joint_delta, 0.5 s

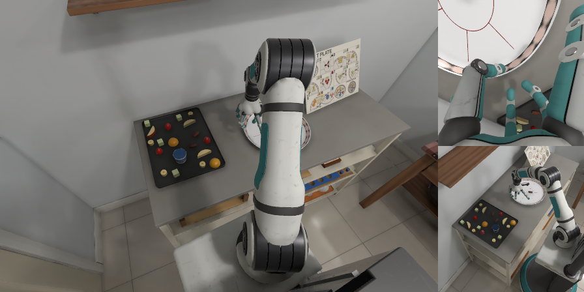R joints 27 39 92 0 49 -105, 579 -270 929, 0 0 -100, 21 98 0, 44, tips 0 -30 147, 113 -36 129, 17 24 146, -18 24 147, -109 -35 133. Torso joints 700. Base. Camera 11 153 1640, 55 -26 -79, -43 -90 0

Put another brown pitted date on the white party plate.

R377509484499509910499t500500500i500500500m500500500r500500500l498499498 B500500500
